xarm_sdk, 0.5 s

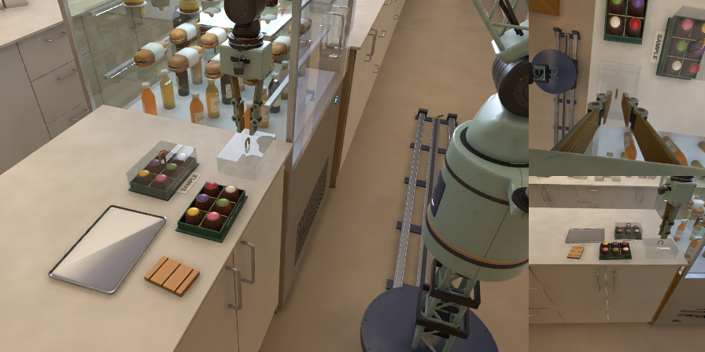R 695 47 130, 0 1 -100, 100 0 0, 26. Base. Camera 282 1014 748, 27 -74 -61, -94 -35 1
arm.set_servo_cartesian([694.7, 46.6, 129.6, 179.8, -0.7, 90.3])
arm.set_gripper_position(127)
base.move(0.0, 0.0, 0.0)

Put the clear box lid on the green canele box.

arm.set_servo_cartesian([695.4, 45.8, 118.2, 179.8, 0.2, 90.5])
base.move(0.0, -0.1, 0.0)
